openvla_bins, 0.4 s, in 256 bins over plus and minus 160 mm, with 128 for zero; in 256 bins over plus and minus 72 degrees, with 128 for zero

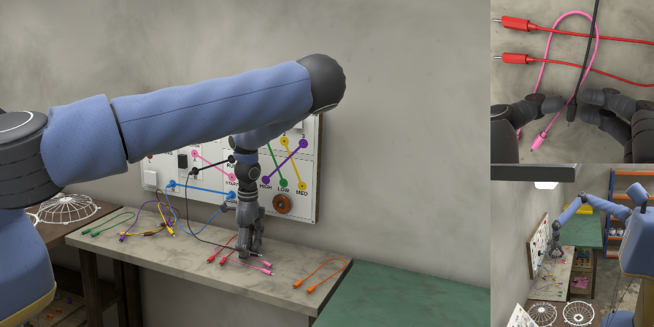R 10 270 1492, 1 95 30, 31 -29 91, 21, tips 0 -22 159, 15 21 160, -15 21 160. Base. Camera 1526, -1 -96 -29

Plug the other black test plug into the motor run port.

132 125 136 128 128 128 35 128 128 128 128 128 128 128 128 128 128 128 128
